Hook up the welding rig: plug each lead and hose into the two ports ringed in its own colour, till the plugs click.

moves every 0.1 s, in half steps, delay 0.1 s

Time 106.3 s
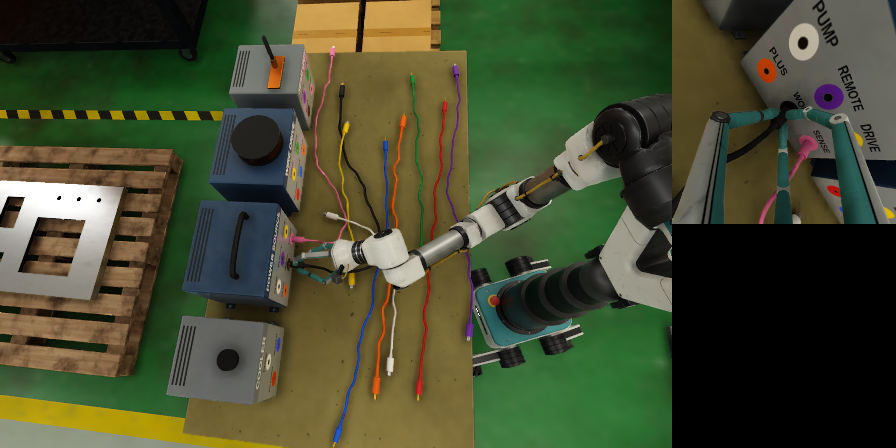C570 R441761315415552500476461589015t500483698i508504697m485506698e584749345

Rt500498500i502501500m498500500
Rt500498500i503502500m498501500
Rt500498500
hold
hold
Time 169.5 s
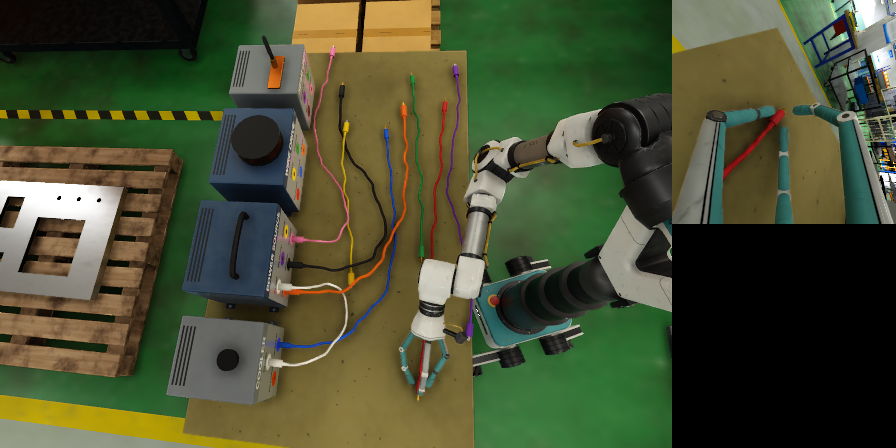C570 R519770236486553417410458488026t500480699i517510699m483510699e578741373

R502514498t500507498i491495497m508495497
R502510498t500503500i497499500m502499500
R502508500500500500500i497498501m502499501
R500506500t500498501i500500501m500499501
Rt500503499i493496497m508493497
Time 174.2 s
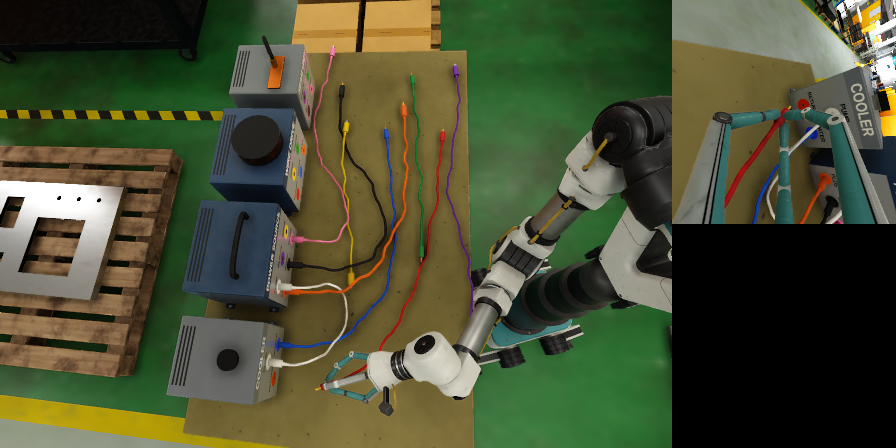C570 R461750238418556484456458579009t500487698i506504698m490507698e579741309

R423538494500548500500t499510497e411446457
R423548496500542500500e421442456
R426550499500536500500e431442455
R434538501500524500500t499511497i497499499m513485493
R442528504t499513496i495498498m515484492
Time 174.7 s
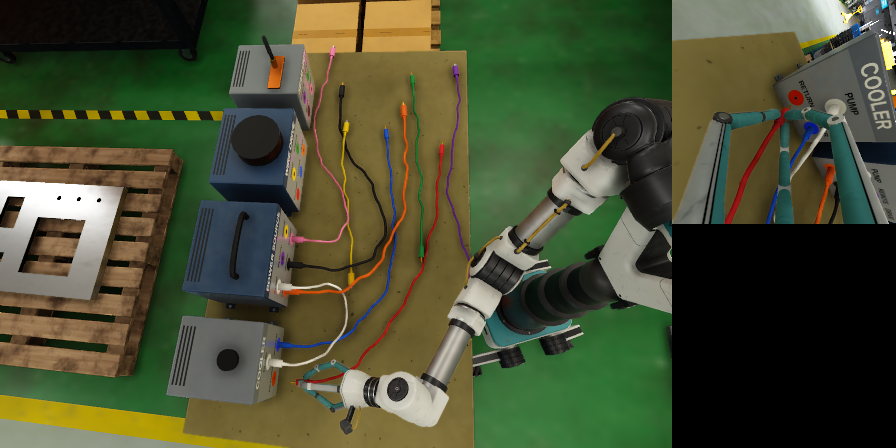C570 R445759238417556508480457588009t500487698i506503698m490507698e564730300

R456514502t499511496i497500499m513485492
R470506503t499509497i499501500m512486494
R484502502t499509497
Rt499509497
Rt499509497m512486493
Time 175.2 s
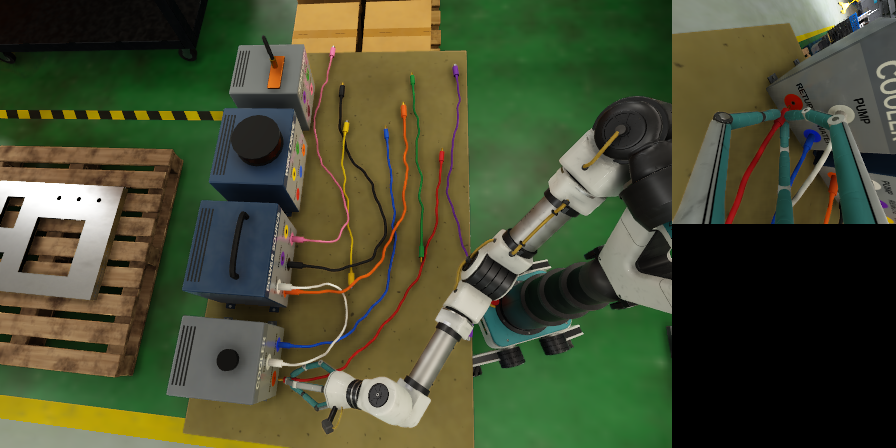C570 R438761239417556509481457589009t500487698i506504698m490507699e559726298

hold
hold
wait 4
R500498500
R496498500
R494498503
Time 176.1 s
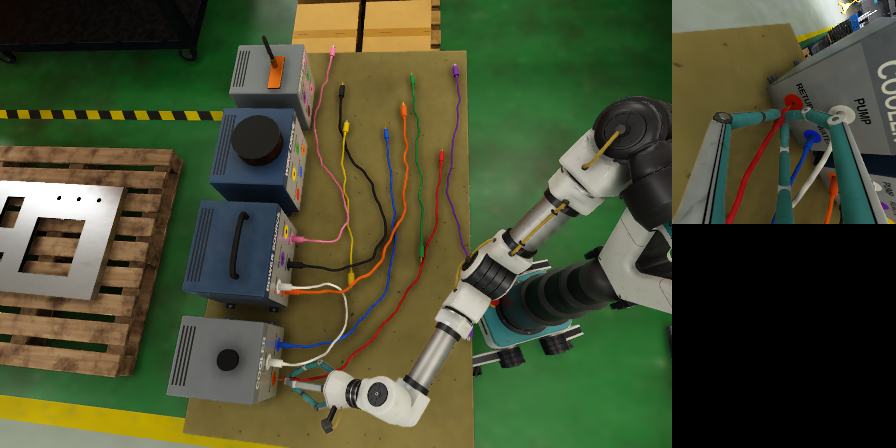C570 R438761239417556509481457589009t500487698i506504698m490507698e559726298

R494498501
R496498500
hold
hold
hold
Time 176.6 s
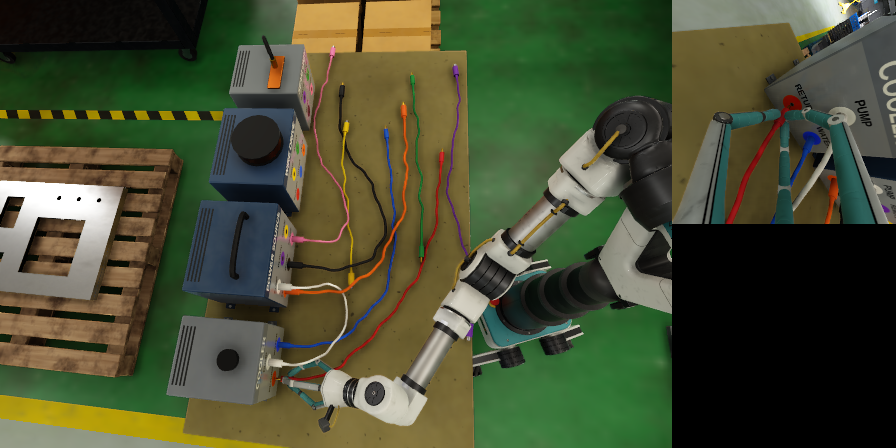C570 R437761240417556509481458589009t500487698i506504698m490507698e559726298

R502496500
hold
hold
R502496502
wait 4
R500498498
R498498498
R494498499500502500500
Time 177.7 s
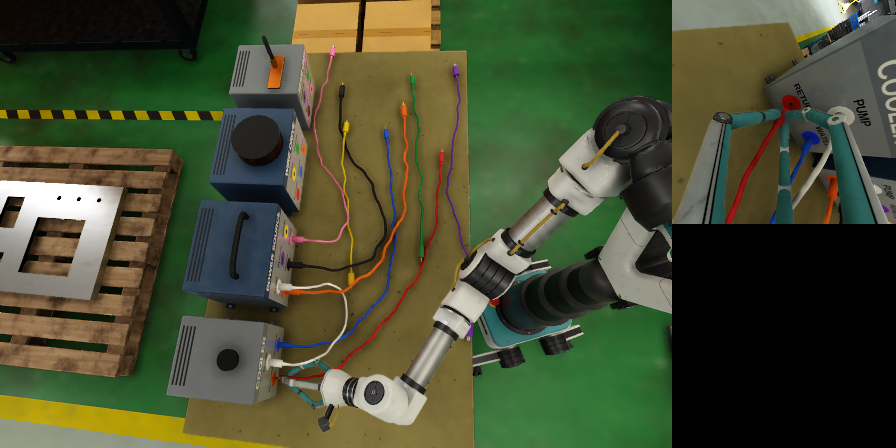C570 R436761240417556509481457589009t500487698i506504698m490507698e558726298

R492496499502504500500
R489496495504508502500
R489496493506512501500t499510497i498500499
R485498493506512501500t499512496i496498498m514485492
R484496498t499514496i495497498m516484492
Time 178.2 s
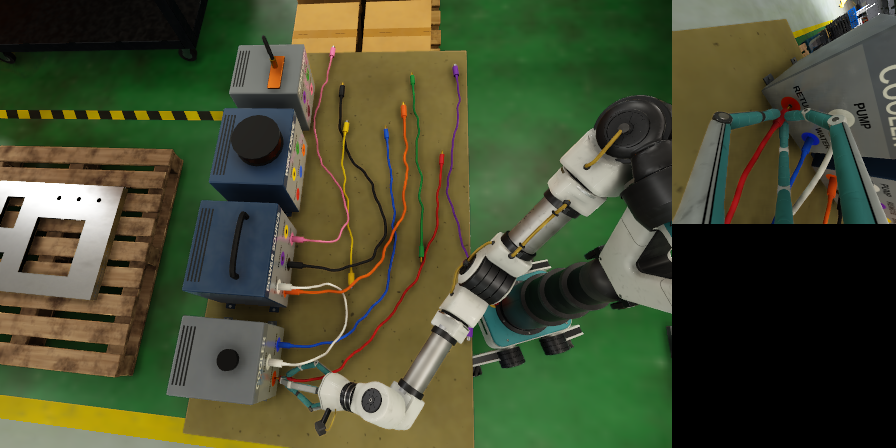C570 R435761239418555515486455588008t500487698i505504697m489506698e556721294

R482498500t499514495i496496498m517484491
R480498504t499514495i497497499m516486492
Rt499513496i499498500
Rt499513496m519489493
Rt499513496i501499501
